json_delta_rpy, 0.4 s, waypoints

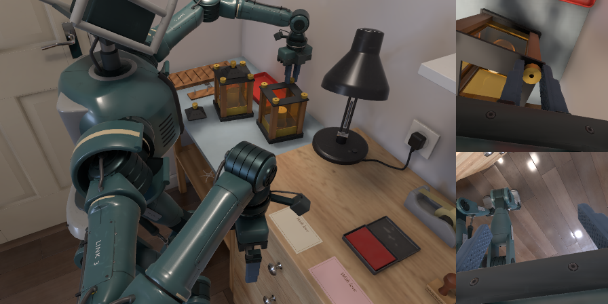R 269 -349 1033, 0 -1 -100, 0 -100 1, 110. L 555 361 961, -1 0 -100, 95 31 -1, 21. Base. Camera 191 -708 1597, 9 74 -67, 99 -13 0

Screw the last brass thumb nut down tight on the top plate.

{"right": {"position": {"x": 0.0, "y": 0.0, "z": 0.1}, "rotation": {"roll": 0.3, "pitch": -0.2, "yaw": -0.1}}, "left": {"position": {"x": -0.3, "y": 0.1, "z": 0.4}, "rotation": {"roll": 0.1, "pitch": -0.2, "yaw": -54.0}, "grip": 0.16}, "base": {"forward": 0.0, "left": 0.1, "turn_left": 0.0}}
